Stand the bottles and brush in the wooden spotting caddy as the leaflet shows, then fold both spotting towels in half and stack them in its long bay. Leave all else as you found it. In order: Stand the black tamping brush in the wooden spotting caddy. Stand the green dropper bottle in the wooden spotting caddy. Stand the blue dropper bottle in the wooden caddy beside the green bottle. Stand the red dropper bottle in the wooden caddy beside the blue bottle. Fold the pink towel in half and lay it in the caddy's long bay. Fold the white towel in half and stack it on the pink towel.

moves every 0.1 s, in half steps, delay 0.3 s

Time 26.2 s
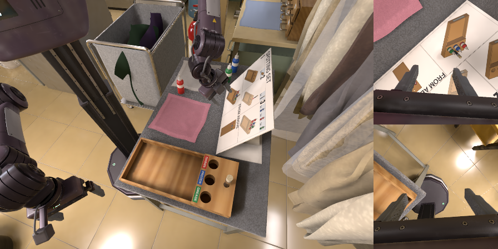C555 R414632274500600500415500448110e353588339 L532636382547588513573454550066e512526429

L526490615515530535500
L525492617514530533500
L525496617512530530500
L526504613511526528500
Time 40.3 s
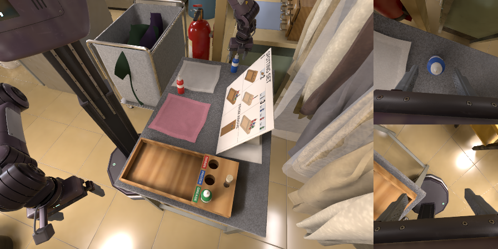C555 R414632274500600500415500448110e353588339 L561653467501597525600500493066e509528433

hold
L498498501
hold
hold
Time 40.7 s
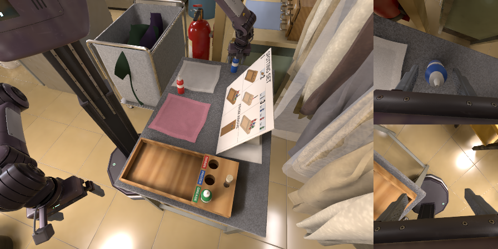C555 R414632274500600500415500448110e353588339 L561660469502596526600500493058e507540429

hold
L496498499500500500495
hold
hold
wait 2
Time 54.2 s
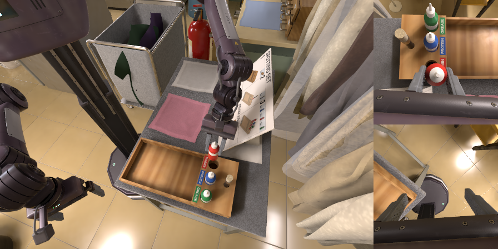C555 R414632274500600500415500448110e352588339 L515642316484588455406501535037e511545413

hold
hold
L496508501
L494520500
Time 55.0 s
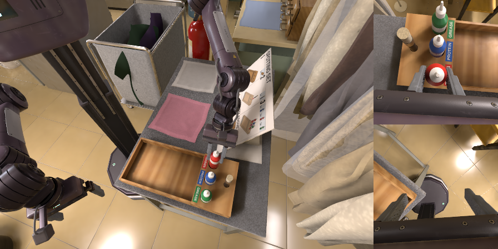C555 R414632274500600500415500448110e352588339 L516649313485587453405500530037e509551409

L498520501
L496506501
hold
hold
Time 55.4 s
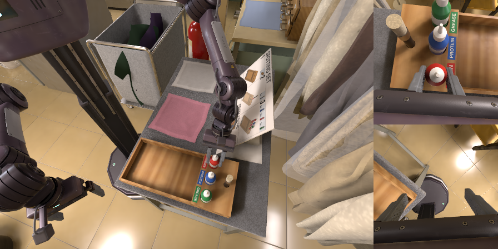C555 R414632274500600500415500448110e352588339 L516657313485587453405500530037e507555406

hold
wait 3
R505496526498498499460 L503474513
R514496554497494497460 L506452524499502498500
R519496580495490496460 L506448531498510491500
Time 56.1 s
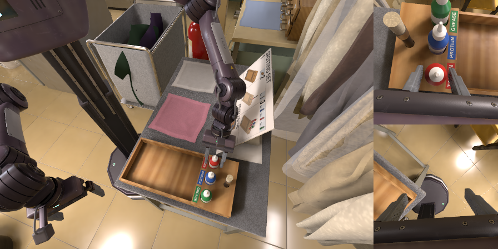C555 R414632274500600500415500448110e352588339 L516658313485587453405500530049e507556406

R524500598495488496500 L502454530500522484493
R529504604493486496460 L500458529503536474500
R529508602493486496460 L495460526503548468500
R529510602493484496467 L487468525504554464500
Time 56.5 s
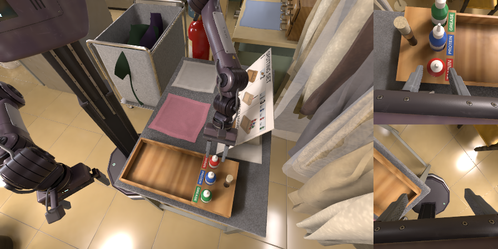C555 R417632284501600498417500444103e347588343 L517650317486587453406503533049e509550412

R531510604493482496500 L478478525504554464500
R530512606491484495500 L470488525505554466500
R530514606491484495500 L466496524507554469500
R530516606491482495500 L462500518509554469500
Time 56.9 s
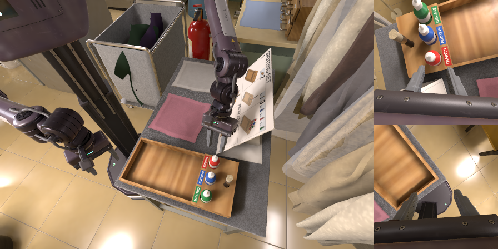C555 R424633307504600492424498435063e336587339 L516642323492591458425522562042e512542417

R533516605493482496500 L458504515509556469500
R531516602493484496500 L454506514511556470500
R531516602492486498500 L452508516511556470500
R528520599492486498500 L446508516512556472500e502508484
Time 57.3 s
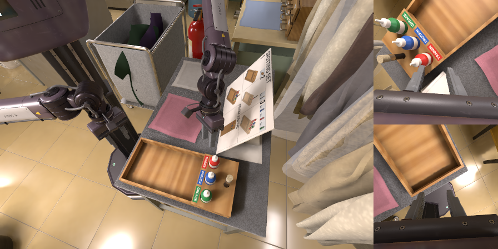C555 R431637331508599485433495426042e337586325 L510641328499594465464533587042e512539418

R526520592492488498500 L441508519513556475500
R520518570494492498500 L432506518513554475500
R512514545 L428506521515550477500
R504506522501498498500 L434504519511540482500
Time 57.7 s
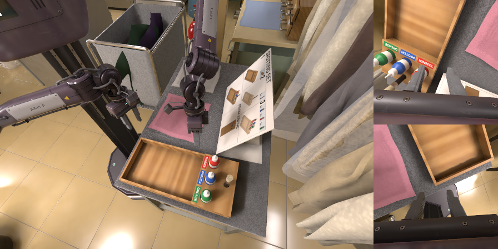C555 R438641353512597480441490419042e353586320 L499643331507596471512528595042e513540416

L448500514507528490500
L470500510504514495500
R498500501
L498500501
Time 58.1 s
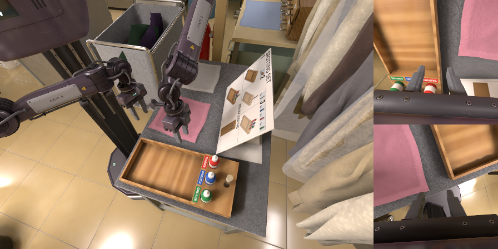C555 R441644364513597477444488418042e362586322 L485644335513596477550514586042e512545412

hold
hold
hold
hold
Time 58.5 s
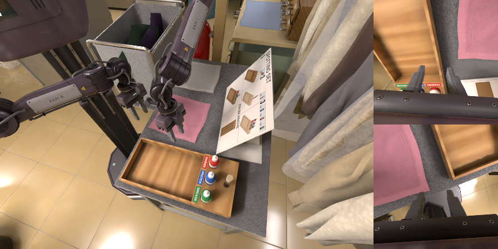C555 R441644364514597478445489418042e362586322 L482644337514596478556511582042e511545412

R494498500
hold
hold
hold
B499503504
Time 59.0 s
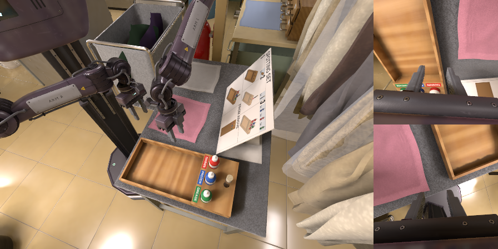C555 R441644364514597478445489418042e362586322 L482644337514596478555511583042e511546412

B496513515
B492526529
B488536541
L507500512 B486541546
B486539544
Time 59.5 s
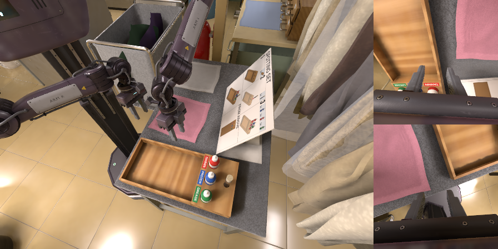C555 R442644366514597478446489416042e364586323 L483644339515597478554511584042e512545416

L496498501500500500500 B489532536
B493520523
hold
hold
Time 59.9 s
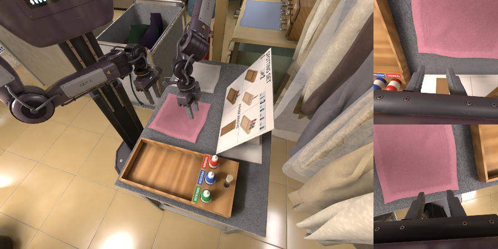C555 R456644389517597480458488410042e383586335 L500645368517596480542512590042e518545446

hold
hold
hold
hold
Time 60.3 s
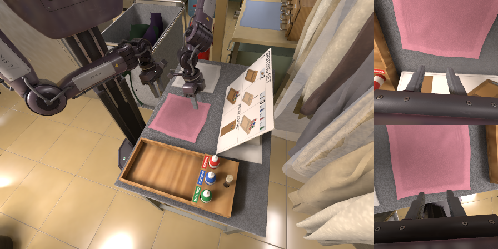C555 R458644395518597481461489409042e387586338 L503644375518596481539511592042e518546454

hold
hold
hold
hold
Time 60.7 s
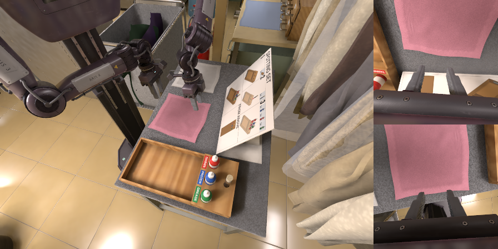C555 R458644395517597481461489409042e388586338 L503644376518597481539511592042e518545455

R498520499505500504500 L498520501505500504500
R500544500510500509500 L497544503512500510500
R499564498515500515500 L498564499515500515500
R498576493518500516500 L497574497516500517500
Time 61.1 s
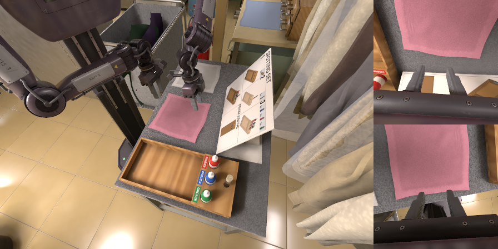C555 R458644395518597481461489409042e388586338 L503644375518597481539511592042e518546455

R495574495517500515500 L496572499517500515500
R494566498513500512500 L496564499513500512500
R496554501510500507500 L496554499510500509500
R498544501507500504500 L498544501507500504500
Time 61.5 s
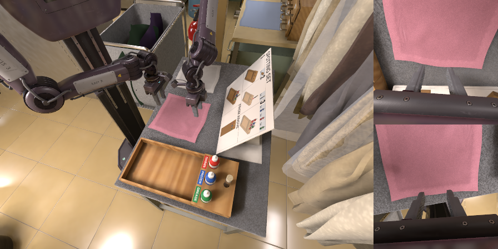C555 R458658394508599491462495408042e383587345 L503658375508599491538505592042e517553447

R498534499 L498532501504500501500
R498524499 L498524501
R498512499500500500500
R498502499500502500497 L498502501
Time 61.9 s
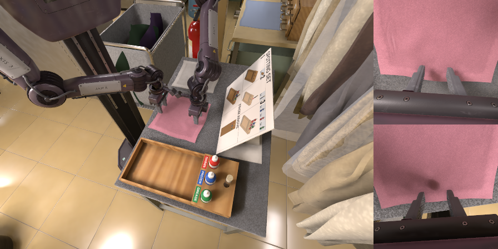C555 R458670394501600499462500408042e384587350 L503670375501600499538500593042e514560438

R498502499500502500496
R498502499500500500509
hold
hold
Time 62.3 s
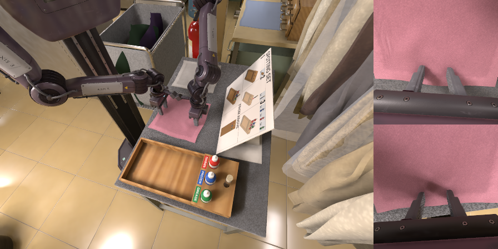C555 R458673394500600500462500408042e385587351 L503673375501600500538500593042e513561437

hold
hold
hold
hold
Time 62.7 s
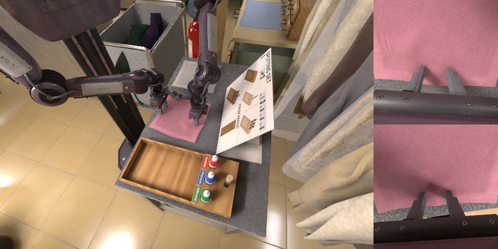C555 R458673394500600500462500408038e385587351 L503673375501600500538500593042e513561437

R497502497500500500490 L498502501500500500490
R497502497500500500490 L498502501500500500490
R497502497500500500490 L498502501500500500490
hold
R496502499500500500490 L498502501500500500490
R496502499500500500490 L498502501500500500490
R498502499500500500490 L498502501500500500490
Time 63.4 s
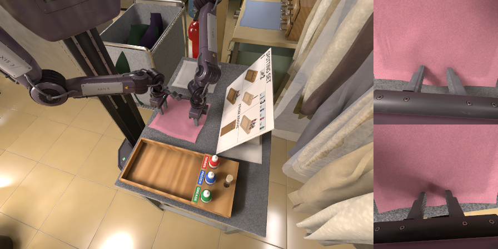C555 R458673394500600500462500408031e385587351 L503673375501600500538500593038e513561437

L498502501500500500490
L498502501500500500490
R496502499498500499490 L498502501500500500490
R496502499498500499490 L497502503500500500493
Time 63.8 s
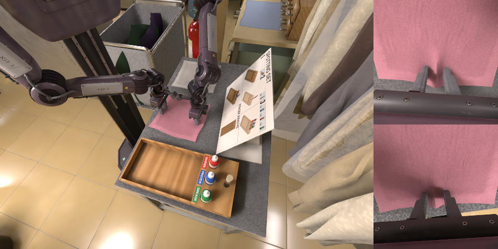C555 R458673394500600500462500408031e385587351 L503673375500600500538500593023e513561437

R496502499500500500490 L497502503500500500493
L498502501
hold
R496502499500500500493
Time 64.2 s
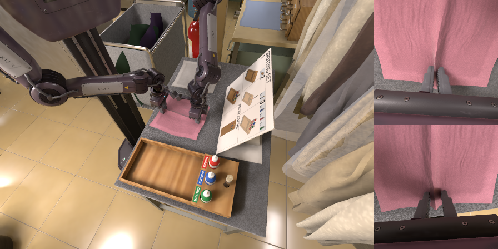C555 R458673394500600500462500407021e385587351 L503673375500600500538500593006e513561437

R497502497500500500494 L498502501500502500490
hold
hold
hold
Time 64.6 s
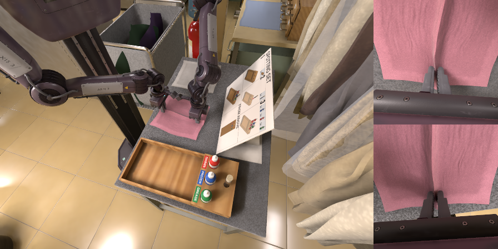C555 R458673394500600500462500407007e385587351 L503673375500600500538500593006e513561437

hold
R496502499498502499490
hold
R497502497500500500500
hold
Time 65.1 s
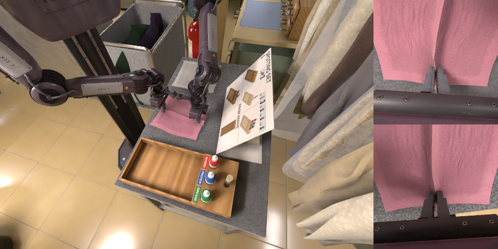C555 R458673394500600500462500408004e385587351 L503673375500600499538500592004e513561437

hold
hold
R496484499 L498482501
R496462499498500499500 L498460501501500498500
R496442499495500496500 L498442501495500495500
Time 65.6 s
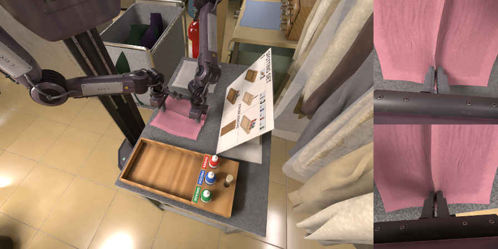C555 R458673394500600500462500408004e385587351 L503673375500600499538500592004e513561437

R496432501492500492500 L498430501492500492500
R496422501487500488500 L498422501489500489500
R498416499483500487500 L498416499485500485500
R498412499482500484500 L498410499482500484500
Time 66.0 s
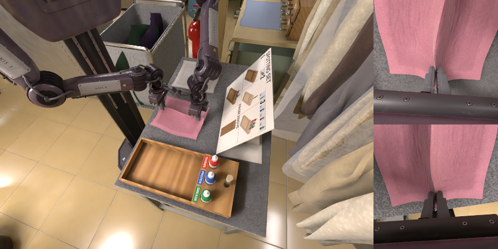C555 R458666394502600498462499408004e382588350 L503666375502600498538501592004e515558441

R496410499482500482500 L497410497480500484500
R494414490482500484500 L494414490482500482500
R492424477483500487500 L491422479483498485500
R486448454488500490500 L488446455488498490500
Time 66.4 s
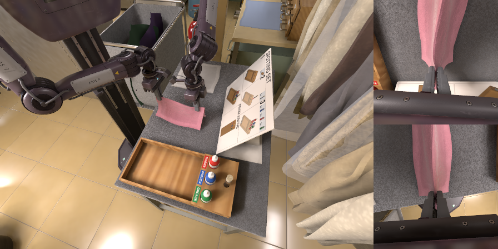C555 R458648394512598487462493408004e383587341 L503648375512598487539507592004e518549451

R480472432493500496500 L484472433493498494500
R479490419496498499500 L481488420
R478498415 L480496417e497546416
R476500416498498499500e436490461 L479498419500498500500
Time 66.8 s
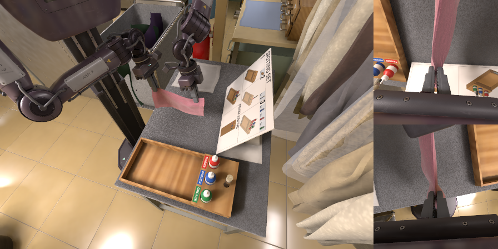C555 R457632389522594476461486409004e388584331 L501632370522595476539514591004e519545454

R477500421e434488469 L480498422498498499500
R477500421499498502500e433484471 L480498424498498499500
R477498419499498502500e432482477 L480498422498498499500
R478498417498498499500e430482484 L479498419498498499500
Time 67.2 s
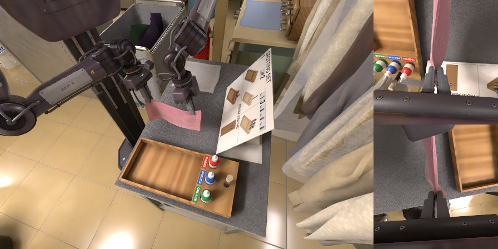C555 R452630370523594475462485409004e375582320 L498630352523594475538515591004e518555436

R478500417498498499500 L479498419498498499500
R478500417 L479498421498498499500
R477500419498498501500 L480498422498498501500
R479498421 L480498422498498501500
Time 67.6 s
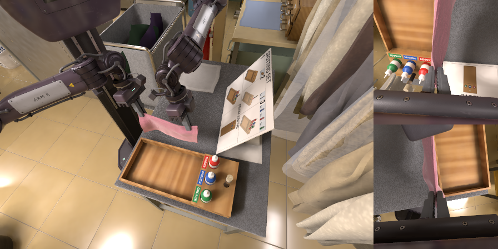C555 R448630352523594475463485408004e360578315 L493630335523594475537515592004e514561418

R481498420498498499500 L480498424498498499500
R479500419 L482498424498498499500
R479500419498498499500 L482498422498498499500
R480498422498498501500 L481496426498498499500
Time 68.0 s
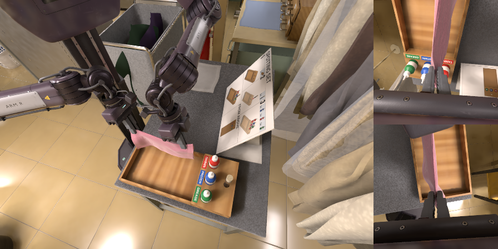C555 R443630333523594475465484408004e345575320 L489631317523594475535516592004e507563402

R481498428 L484496433498498501500
R485500444 L488498447498498501500
R489500464 L491498464
R495500482499498502500 L496498484
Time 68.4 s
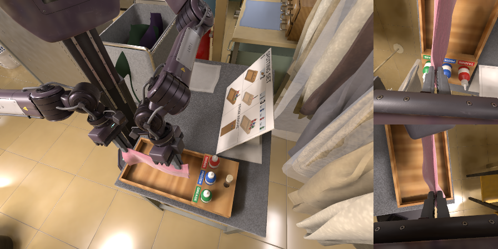C555 R439630315524594475467483407004e337577335 L485630299524594475534516593004e500560387

hold
hold
L501498504
hold
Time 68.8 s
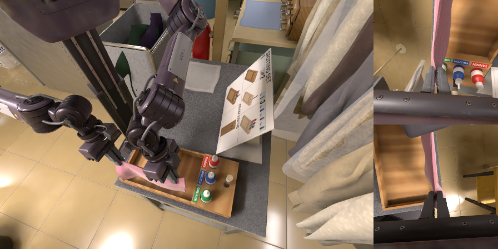C555 R436631305523594475467483407004e339579345 L482630290523594475533517593004e495557379

hold
hold
hold
hold
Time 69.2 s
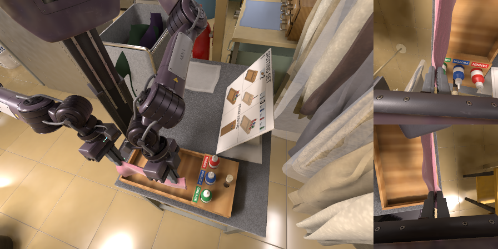C555 R436631305523594475468483407004e339580345 L483630290523594475533517593004e495557379

hold
hold
hold
hold
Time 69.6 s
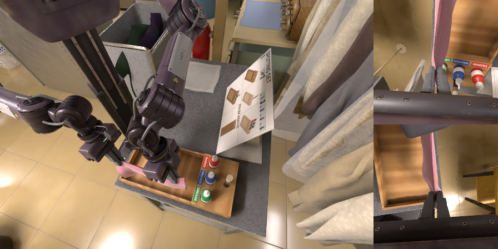C555 R436631305523594475468483407004e339580345 L483630290523594475533517593004e495557379

hold
hold
hold
hold
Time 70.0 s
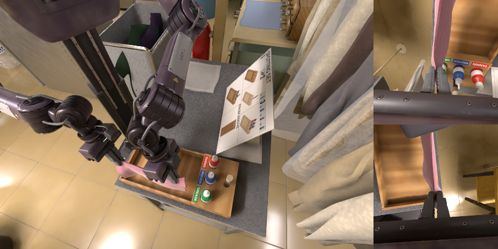C555 R436631305523594475468483407004e339580345 L483630290523594475533517593004e495557379

R492502483496502507500 L495502482496500507500
R486506463492504514500 L488506461492502514500
R482508445490504520500 L484508446490504520500
R481512441489504524500 L481512441489504524500
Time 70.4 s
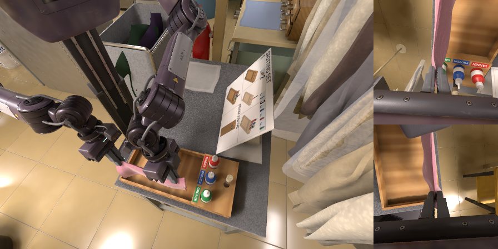C555 R436631305523594475468483407004e339580345 L483630290523594475533517593004e495557379

R486524454489504524500 L484522452487504523500
R491534474490504520500 L491534474488504520500
R498540501491502516500 L499542502491504516500
R506542524494502513500 L506542524492502514500
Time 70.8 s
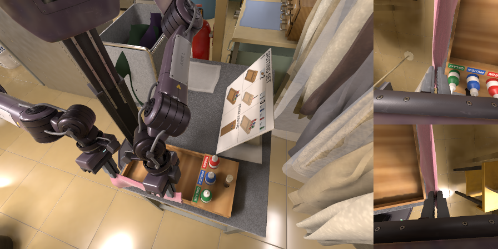C555 R433633294509595469468473409004e344581339 L479633279509595469532527591004e491555375

R511536541495502509500 L513536543493502510500
R516528554496502507500 L515528556496502507500
R519522564 L519522564
R520520568499500504500 L521520566499500504500
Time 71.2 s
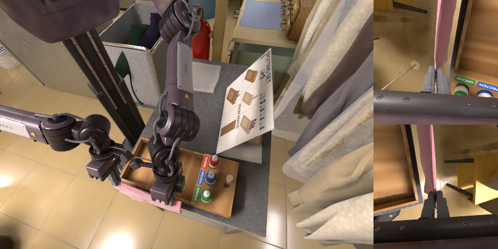C555 R432642292496593463470464412004e347579326 L479642277496593463530536588004e491558377

R520520568 L518522568497500503500
R521524566499500502500 L518524568497500503500
R519530564499500504500 L519530564499500504500
R519536559499500504500 L519536559498502506500
